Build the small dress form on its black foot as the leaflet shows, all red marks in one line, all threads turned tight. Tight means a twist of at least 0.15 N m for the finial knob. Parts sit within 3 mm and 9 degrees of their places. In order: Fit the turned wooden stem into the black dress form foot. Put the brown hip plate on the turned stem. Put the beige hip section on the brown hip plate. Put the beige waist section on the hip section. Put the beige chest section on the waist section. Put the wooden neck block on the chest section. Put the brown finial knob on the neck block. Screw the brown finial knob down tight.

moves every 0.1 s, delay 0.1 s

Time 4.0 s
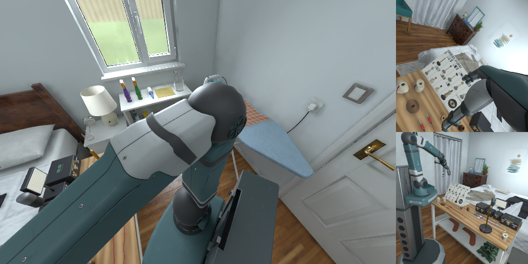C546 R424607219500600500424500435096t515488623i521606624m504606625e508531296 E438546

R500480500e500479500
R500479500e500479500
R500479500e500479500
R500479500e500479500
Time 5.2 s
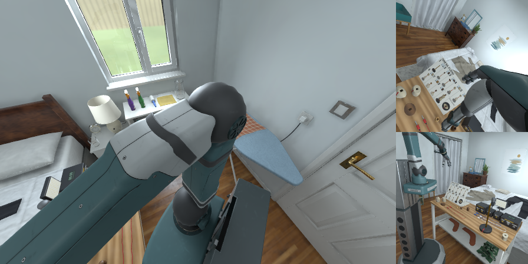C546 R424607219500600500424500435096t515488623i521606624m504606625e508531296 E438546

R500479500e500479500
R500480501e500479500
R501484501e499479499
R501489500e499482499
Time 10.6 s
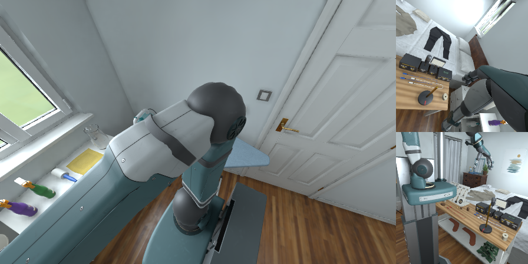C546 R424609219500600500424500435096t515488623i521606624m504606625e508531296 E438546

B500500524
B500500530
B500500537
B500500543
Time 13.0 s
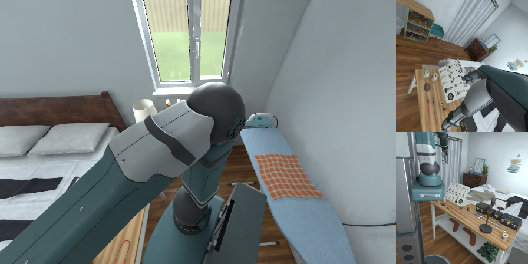C546 R424609219500600500424500435096t515488623i521606624m504606625e508531296 E438546

B499501567
B499501563
B500501558
B500501553
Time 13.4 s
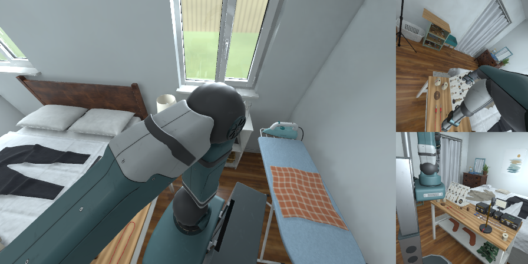C546 R424609219500600500424500435096t515488623i521606624m504606625e508531296 E438546

R499500501 B500501546
B500501540
B500501534
B499501527
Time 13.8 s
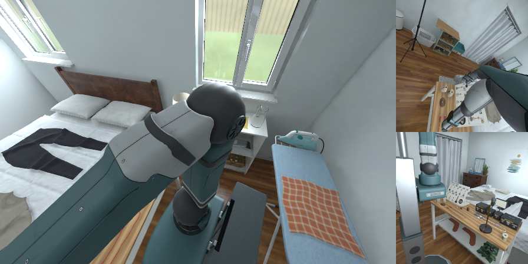C546 R424609219500600500424500435096t515488623i521606624m504606625e508531296 E438546

B499501520
B500501514
R500500501 B500501507
hold
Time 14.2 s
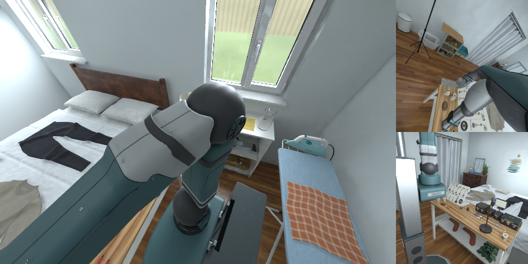C546 R424609219500600500424500435096t515488623i521606624m504606625e508531296 E438546

hold
hold
B500500500 E503500
E520502
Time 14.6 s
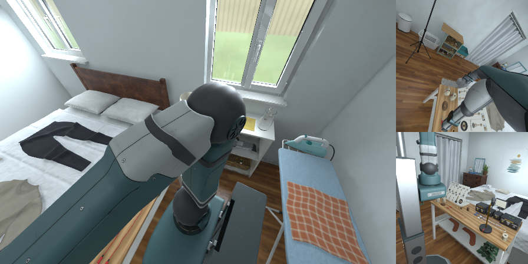C546 R424609219500600500424500436096t515488623i521606624m504606625e508531296 E438546

E548506
E582510
E613514
E637517
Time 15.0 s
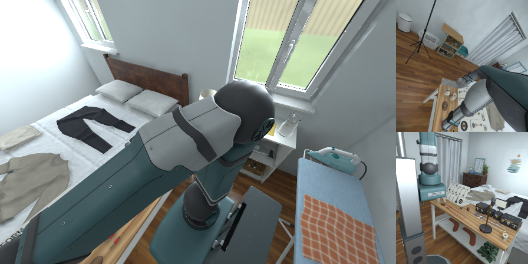C547 R423608242500600500409500459096t515488623i521606624m504606625e525530292 E454548

E649519
E650519
E638517
E615514
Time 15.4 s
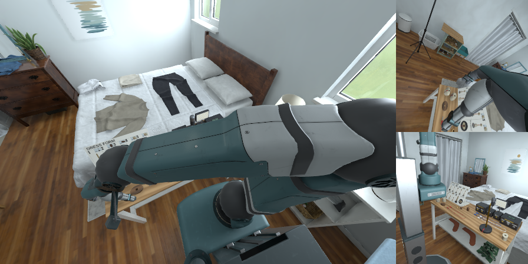C552 R443607287500600500402500521096t515488623i521606624m504606625e555529267 E490553

E583510
hold
hold
hold
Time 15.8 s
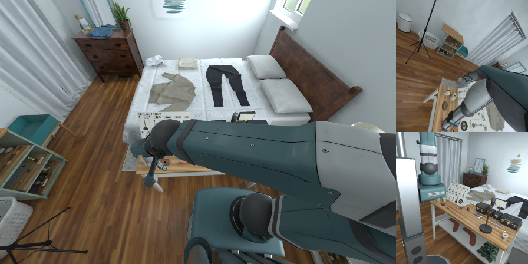C554 R460607301500600500412500547096t515488623i521606624m504606625e562528251 E507554

hold
hold
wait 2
R505512511499506502500t500508501i500493501m500492500
R510525524498513504500t500512501i500488501m500488500
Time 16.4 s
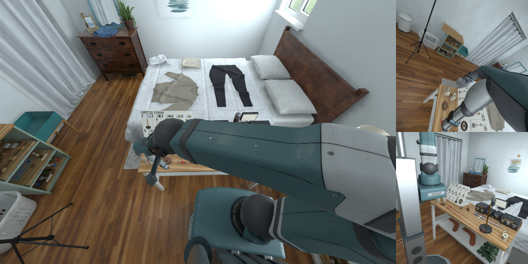C554 R461608303499600499414500551096t515490624i521604625m504605625e562528250 E507555

R515536535497519506500t500512501i500486501m500488500
R518542541497522507500t500512500i500489500m500488500
R521546544497523508500t500512500i500489500m500488500
R522547545497524509500t500504500i500499500m500499500
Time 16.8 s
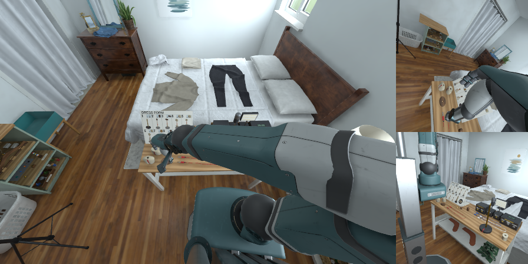C554 R468625318488599496433495574067t515506624i521587626m504588625e553527254 E507555

R523547546497524509500t501517499i500490499m500495499
R525546546497524510500t500504500i500498500m500498500
R527547545498525511500t501518498i500488499m500491499
R528547543498525512500t499496500i500501500m500497500
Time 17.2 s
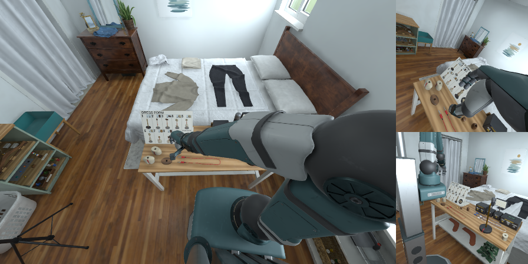C554 R476645336472596498464492593051t516517624i521581625m504584625e538528270 E507555

R531547541498525513500
R533547539499525514500
R535547538499524514500t500496500
R536548537500522512500
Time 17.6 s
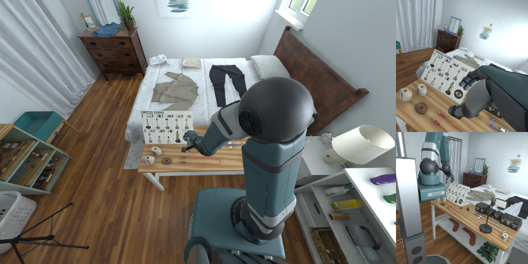C554 R487662350457590506497491600055t515512624i521582625m504582625e530534289 E507555

R537548535501519509500
R537548533501516506500
R537549531501515505500
R537549530501514505500
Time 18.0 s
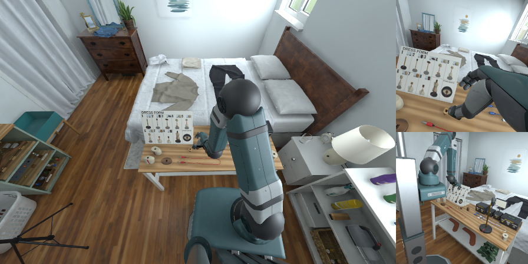C554 R500682365449584519524492597056t515512624i521582625m504582625e526551315 E507555

R538550529501514505500
R538551527502515507500
R538552525502516508500
R538552524503516509500
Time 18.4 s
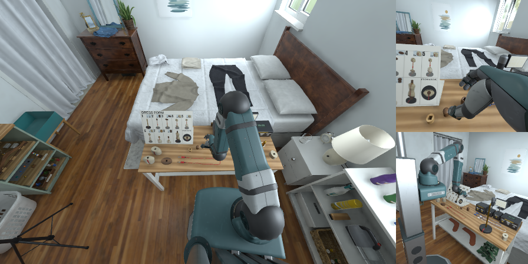C554 R515703377447579532544494589056t515512624i521582625m504582625e531574333 E507555

R538552524503516509500
R537550523503515509500
R532543519503513508500
R526534515503510507500
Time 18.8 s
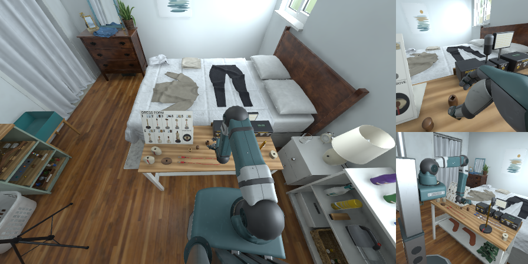C554 R529724387445570546563498578056t515512624i521582625m504582625e540599342 E507555

R517522510502507504500
R510511505501503502500
R505504502
R502501500500501500500
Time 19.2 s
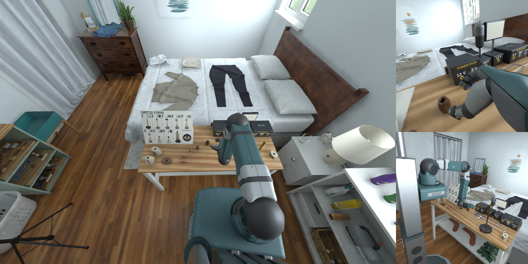C554 R535732391445565552569500572056t515512624i521582625m504582625e545611344 E507555

hold
R501500500
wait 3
R493507505500498500500
R486515511500497500500
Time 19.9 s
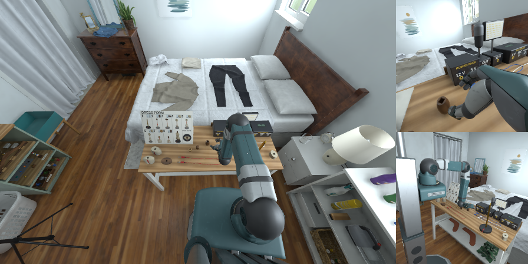C554 R535732391445566552569500572056t515512624i521582625m504582625e545613344 E507555

R481521515500496500500
R480522516500496500500
R482520514500497500500
R486516512500497500500
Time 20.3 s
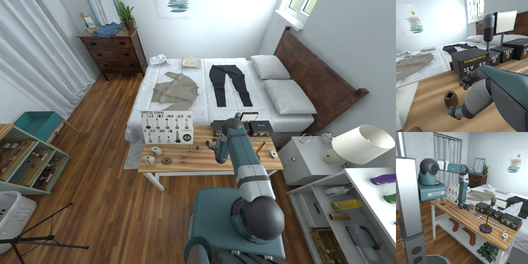C554 R528740396443566549565500576056t515512624i521582625m504582625e541620343 E507555

R492509507
hold
hold
hold
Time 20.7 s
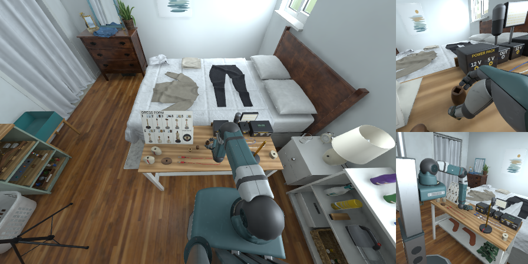C554 R524744399442566548563500577056t515512624i521582625m504582625e539624343 E507555

Rt500506500i500494500m500494500
Rt500513500i500488500m500488500
Ri500488500
Rt500511500i500489500m500489500
Rt500501500i500499500m500499500
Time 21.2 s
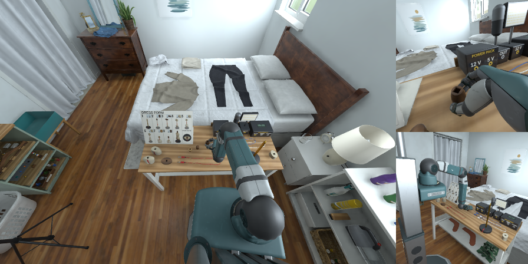C554 R524744399442566548563500577034t515522624i521571625m504572625e539624343 E507555

Rt500503499i500499499
R500500500499500499500
R500499501496497496500t500506499i500495500m500497500
R499498502494495492500i500495500
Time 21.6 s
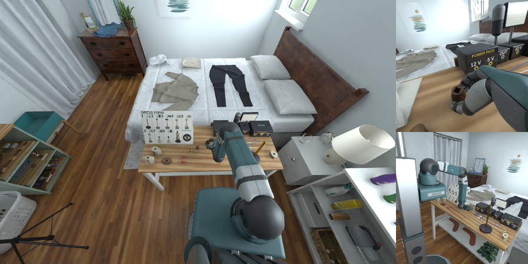C554 R524744399442567547563500578034t515523624i521571625m504572625e539623343 E507555

R499499502493494491500
R499499501494494492500
R500500500497496495500t501506499m500498499
R500500500
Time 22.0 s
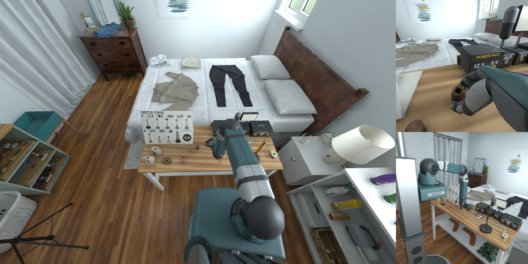C554 R524744400447577536557500582033t515522624i521570626m504571626e539618343 E507555

hold
hold
hold
R500488500502502503500
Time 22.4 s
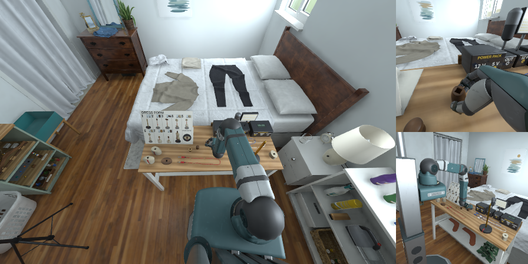C554 R524744400448577536556500583033t515523624i521570626m504570625e539618343 E507555

R502474499504504506500
R508459496504506506500
R515448493504507506500
R520441491503507504500
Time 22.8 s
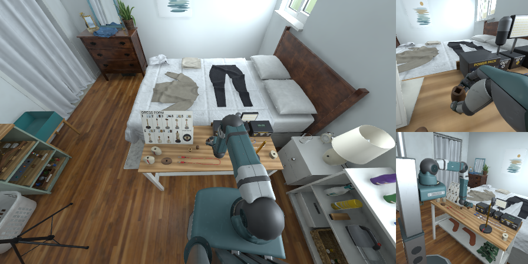C554 R526734399445572542560500580033t515523624i521570626m504570625e540610343 E507555

R523439490501506502500
R526439489500505500500
R526440489500505500500
R527440489500506500500
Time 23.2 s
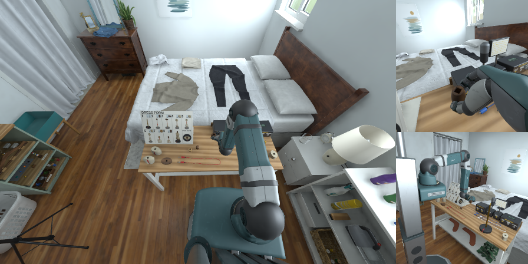C554 R535708395447569549568500574033t515523624i521570626m504570625e546586340 E507555

R529441488500506500500
R531442487500507500500
R534446486500508500500
R542457484500510500500
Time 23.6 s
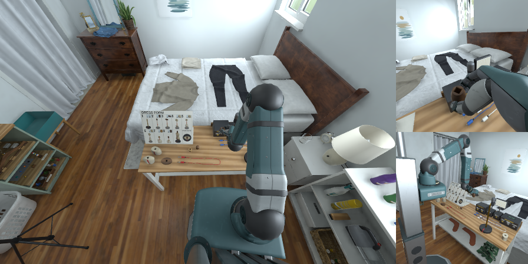C554 R550680389452569554575500566033t515523624i521570626m504570625e554557323 E507555

R550469481500512500500
R556484479500513500500
R561495479500515500500
R564500478500515500500
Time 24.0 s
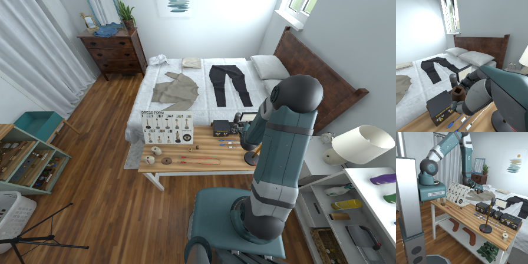C554 R568669382461569561584500554033t515523624i521570626m504570625e561549315 E507555

R564500477500516499500
R564499474500516500500
R562499473499516500500
R554499476499513500500t500505499
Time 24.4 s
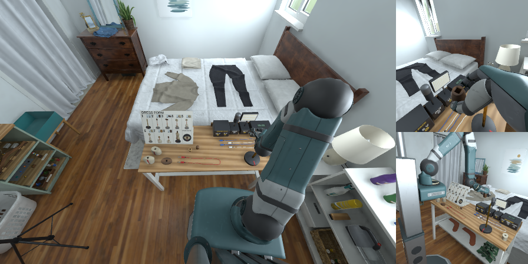C554 R594668372476569568594500533033t515523624i521570626m504570625e573548309 E507555

R543500480500511499500
R528500487500507499500
R516500493
R507500497500502500500
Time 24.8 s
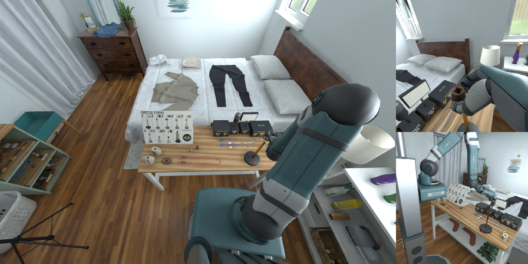C554 R612668364487569571598500518033t515522624i521570626m504570625e580548304 E507555

R503500498500501500500
hold
hold
hold
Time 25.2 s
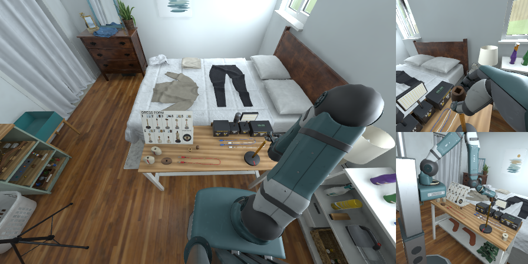C554 R614668364488569571599500517033t515522624i521570626m504570625e581548304 E507555

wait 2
R499507501497498499500
R499514501495497499500
R499516501496498499500
R500514500
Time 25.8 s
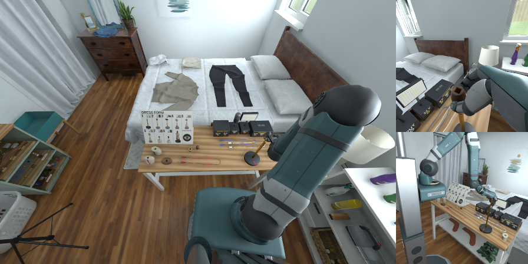C554 R613672364487572568598500520033t515522624i521570626m504570625e582551306 E507555

R500512500
R500510500500500500500
R500510500
R500512500
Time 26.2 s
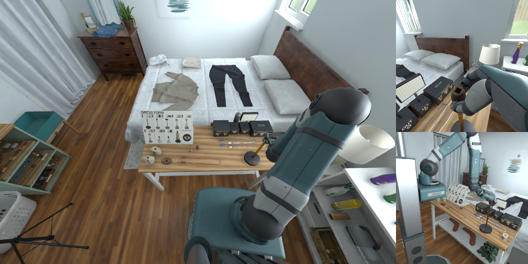C554 R613677364486573567598500520033t515522624i521570626m504570625e584554309 E507555

R500519500
R500528500
R500536500
R500542500
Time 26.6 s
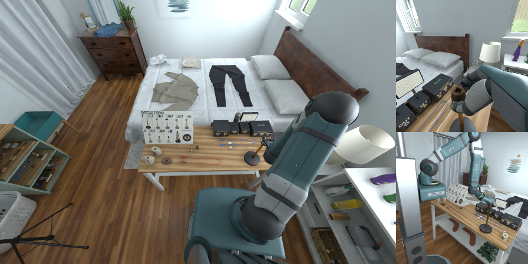C554 R613687364486573567598500520033t515522624i521570626m504570625e589565316 E507555

R500544500
R501544500
R501545499
R501545499
